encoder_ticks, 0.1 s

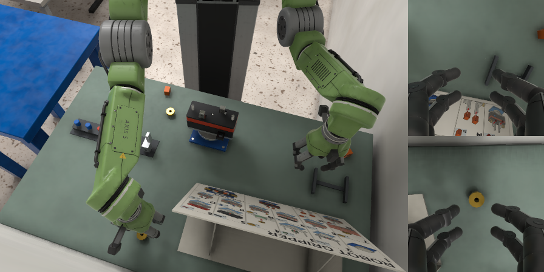R joints -2 28 29 28 148 103 -105, 625 -176 863, 0 0 -100, -25 -97 0, 42, tips 18 -29 146, 18 29 147, -18 29 147, -18 -28 147. L joints 10 -14 46 78 126 140 26, 455 263 911, 0 0 -100, 0 100 0, 42, tips 18 29 146, 18 -29 147, -18 -29 146, -18 29 146. Torso joints 797. Base. Camera 770 -7 1603, -48 -2 -88, -4 100 -1
2021,2371,2383,2362,3731,3216,850,42,18,-29,146,18,29,147,-18,29,147,-18,-28,147,2162,1887,2570,2931,3480,3645,2340,42,18,29,146,18,-29,147,-18,-29,146,-18,29,146,797,0,0,2048

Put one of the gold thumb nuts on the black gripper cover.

2022,2375,2368,2361,3738,3200,857,42,18,-29,147,18,29,147,-18,29,147,-18,-29,147,2162,1887,2570,2931,3480,3645,2340,42,18,29,146,18,-29,146,-18,-29,146,-18,29,146,797,0,0,2048
